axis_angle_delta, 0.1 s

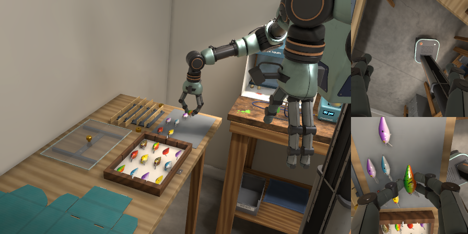R 339 -512 89, 0 -1 -100, -89 47 0, 16, tips 0 -17 145, 12 15 146, -12 17 147. L 313 325 461, 0 0 -100, 0 -100 0, 126, tips 0 75 145, 12 -74 147, -12 -74 147. Base. Camera 576 833 763, -11 -88 -46, -99 9 7

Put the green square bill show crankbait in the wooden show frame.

right position: 0.0 0.0 1.2; rotation: 0.70 -0.13 -0.71 0.7; gripper: 0.2; thumb: 0.0 1.3 -0.5; index: 0.0 -0.9 -0.3; middle: 0.0 -1.2 -0.4
left position: 0.0 0.0 0.0; rotation: -0.97 0.25 0.08 0.1
base: 0.0 0.0 0.0
